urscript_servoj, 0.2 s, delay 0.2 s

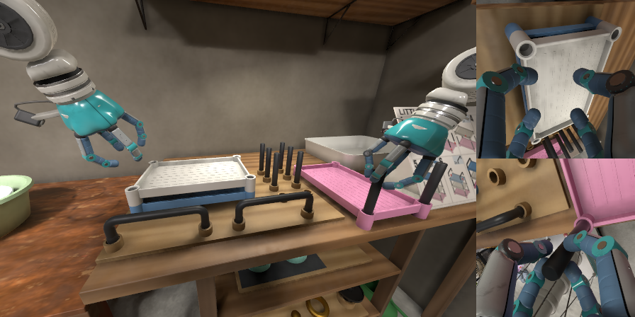R joints 49 111 -72 123 -63 40 -4, 342 -419 128, 22 37 -90, -94 -18 -30, 20, tips 0 -13 122, 20 0 123, 0 20 123, -13 0 122. L joints 90 44 -82 98 -107 59 115, 553 72 180, 43 -26 -87, 76 62 18, 50, tips 0 32 123, 32 0 123, 0 -32 123, -32 0 123. Torso joints 407. Base. Head -21 20. Camera 164 -33 280, 88 -34 -34, -36 -93 0
servoj([0.8555, 1.9413, -1.2558, 2.1524, -1.0938, 0.6964, -0.0643]) # right
rq_move(214) # right
set_thumb([0.000, -0.013, 0.122]) # right
set_index([0.020, 0.000, 0.123]) # right
set_middle([0.000, 0.020, 0.123]) # right
set_ring([-0.013, 0.000, 0.122]) # right
servoj([1.5669, 0.7735, -1.4315, 1.7052, -1.8716, 1.0247, 2.0122]) # left
rq_move(153) # left
set_thumb([0.000, 0.032, 0.123]) # left
set_index([0.032, 0.000, 0.123]) # left
set_middle([0.000, -0.032, 0.123]) # left
set_ring([-0.032, 0.000, 0.123]) # left
set_torso([0.407])
set_base([0.000, 0.000, 0.0000])
set_head([-0.3667, 0.3428])

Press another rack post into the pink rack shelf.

servoj([0.9044, 2.0053, -1.1949, 2.1657, -1.0164, 0.7920, -0.0671]) # right
rq_move(170) # right
set_thumb([0.000, -0.027, 0.123]) # right
set_index([0.028, 0.000, 0.123]) # right
set_middle([0.000, 0.028, 0.124]) # right
set_ring([-0.028, 0.000, 0.123]) # right
set_index([0.032, 0.000, 0.122]) # left
set_base([0.000, 0.000, -0.0004])
set_head([-0.3650, 0.3431])
